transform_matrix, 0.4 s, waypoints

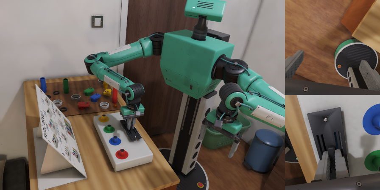R 453 -45 93, -1 -1 -100, 94 -35 0, 11. L 454 398 280, 0 0 -100, 0 -100 0, 110. Base. Camera 1152 627 833, -65 -58 -49, -70 70 11
right matrix: 0.347 0.938 -0.006 0.453 0.938 -0.347 -0.015 -0.045 -0.016 -0.001 -1.000 0.093; gripper: 0.011
left matrix: 1.000 -0.001 -0.004 0.454 -0.001 -1.000 0.004 0.398 -0.004 -0.004 -1.000 0.280; gripper: 0.110
base: 0.000 0.000 0.000

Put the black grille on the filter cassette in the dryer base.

right matrix: 0.347 0.938 -0.006 0.453 0.938 -0.347 -0.014 -0.045 -0.015 0.000 -1.000 0.090; gripper: 0.000
left matrix: 1.000 -0.001 -0.005 0.453 -0.001 -1.000 0.004 0.398 -0.005 -0.004 -1.000 0.280
